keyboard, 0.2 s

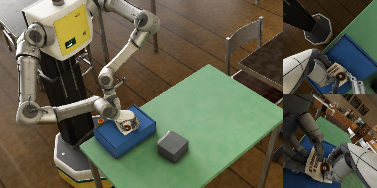R -179 1440 1277, 0 100 0, 93 0 37, 30, tips 15 27 134, 25 74 135, 7 73 135, -11 74 131. L -221 1415 1325, 37 59 -71, 37 -80 -47, 18, tips 16 -34 134, 25 -68 135, 7 -68 135, -11 -64 132. Base. Camera 1536, -5 69 73, 100 8 0

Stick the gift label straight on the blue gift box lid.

L> d1 r1 s1 z14 index -1 -5 1 middle -1 -1 0 ring 0 -1 -1
